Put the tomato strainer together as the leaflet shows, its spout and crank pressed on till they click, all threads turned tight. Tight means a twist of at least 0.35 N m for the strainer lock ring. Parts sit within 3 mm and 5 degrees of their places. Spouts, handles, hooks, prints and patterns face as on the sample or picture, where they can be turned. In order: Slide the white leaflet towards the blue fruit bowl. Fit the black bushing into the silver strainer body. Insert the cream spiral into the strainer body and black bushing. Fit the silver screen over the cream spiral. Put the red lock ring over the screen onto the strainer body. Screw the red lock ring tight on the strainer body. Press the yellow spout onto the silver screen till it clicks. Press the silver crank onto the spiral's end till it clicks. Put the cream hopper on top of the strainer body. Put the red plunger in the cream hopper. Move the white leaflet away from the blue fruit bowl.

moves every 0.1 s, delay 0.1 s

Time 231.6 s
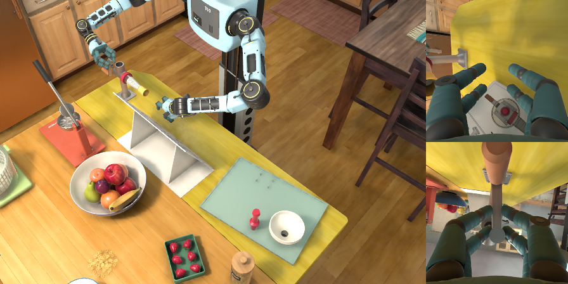C551 R379811625560545434570511571008t519488630i519512631m481515631r481485631e410764700 L449825562458570558559569459031t518524631i519477631m481476631r481524631e542757517

R502498489506501494500
R505499493t500528483i499458465m499456466r499542469 L502499501
R504499496t500523487i499463473m499462474r499536477
Rt500522489i499465476m499464477r499534480
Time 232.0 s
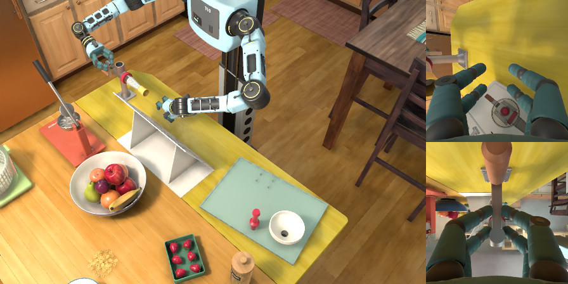C551 R379811621563545437570500571008t519488630i519512631m481515631r481484631e408765692 L449824562458570558559570459031t518524631i519477631m481476631r481524631e542757517

Ri499465476m499464477
Ri499465476m499464477
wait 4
R502499501 L501499501
hold
hold
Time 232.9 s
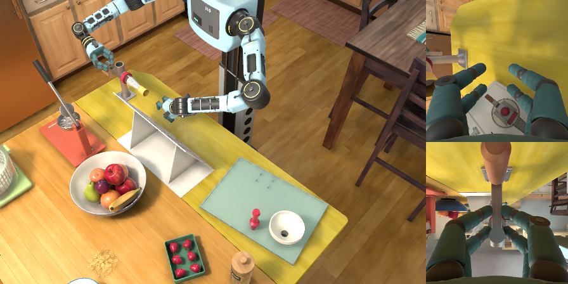C551 R379811621563545437571500571008t518488630i519512631m481516631r481484631e408765692 L449824562458570558559570459031t518524631i519477631m481476631r481524631e542757517

L501500501
R501499501 Le496498499
hold
Lm500491500
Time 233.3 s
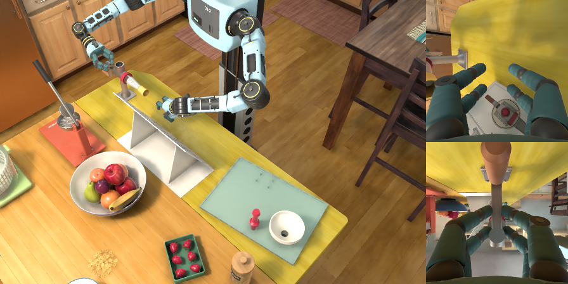C551 R379811621563545437571500571008t518488630i519512631m481516631r481484631e408765693 L449824562458570558559570459031t518524631i519477631m481476631r481524631e542756517

Lm500480501
L501499500m500480501
Lm500479499
Lm500479497
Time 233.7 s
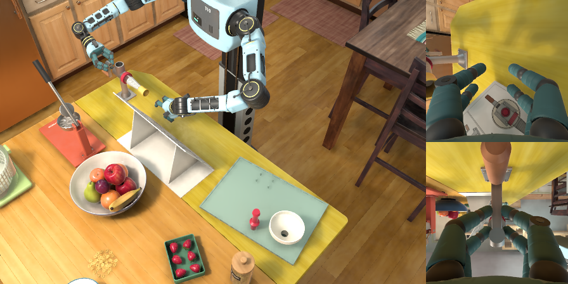C551 R379811621563545437571500571008t518488630i519512631m481516631r481484631e408765693 L449825562458570558559570459031t518524631i519477631m481459632r481524631e542756517

Lm500479496
Ri499465476m499463477r499535480 Lm500480495
Lm500484495
Lm500487496
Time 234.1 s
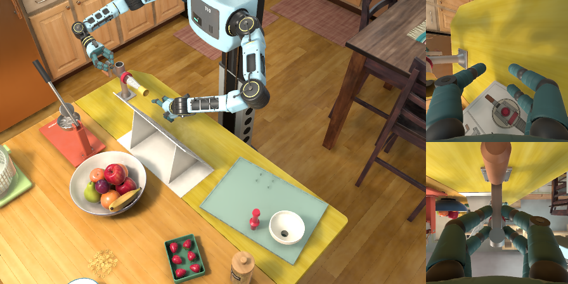C551 R379811621563545437571500571008t518488631i519512631m481515631r481484631e408765693 L449824562458570558559570459031t518524631i519477631m481435628r481524631e542756517

Lm500490497
Lm500492497
Rt501522489i499465476m499463476r499535479 Lm500492497
Lm500492496
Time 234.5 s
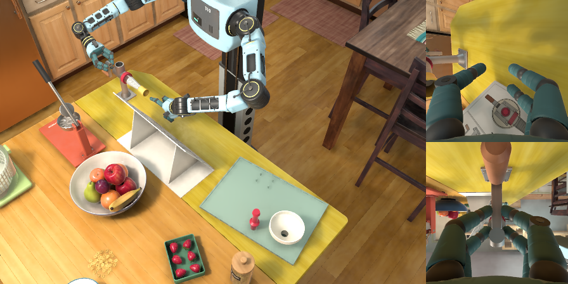C551 R379811621563545437571500571008t518488631i519512631m481515631r481484631e408765693 L449824562458570558559570459031t518524631i519477631m481423624r481524631e542756517

Lm500493496
R502499500 Lm500493496
Lm500494496
R503499499 Lm500495497
